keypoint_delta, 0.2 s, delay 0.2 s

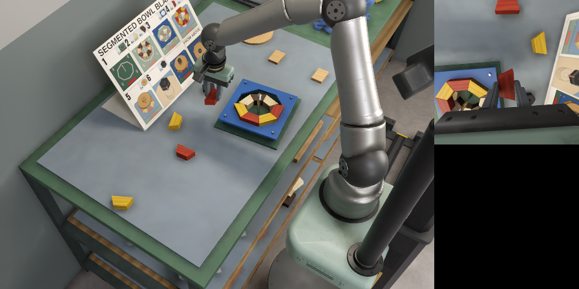R -21 1033 982, -3 100 0, -91 -3 42, 29. Camera 1162, -1 80 61, 100 1 0

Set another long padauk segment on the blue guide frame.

R584519538491499505511500496
